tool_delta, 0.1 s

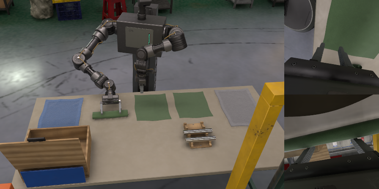R -186 1220 1320, 10 30 -95, 99 0 11, 108. L 12 1181 1516, 0 100 0, 11 0 -99, 42. Base. Camera 1259, 1 63 78, 100 -1 0

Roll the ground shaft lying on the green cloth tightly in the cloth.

R501500511500501501500 L500500500 B500500500
